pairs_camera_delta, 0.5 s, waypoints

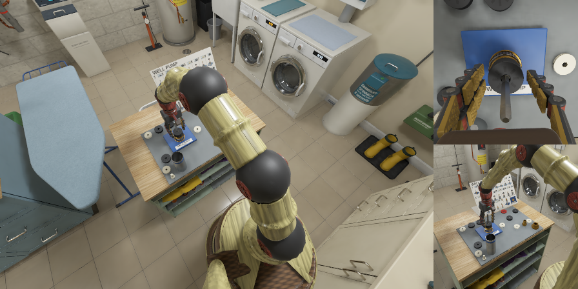R -225 -81 998, 0 48 87, 82 -50 28, 65. Camera 1732, 0 -49 -87

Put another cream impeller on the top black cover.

position x=+2 y=-36 z=-65 rotation rx=-0.2 ry=+0.0 rz=+0.0
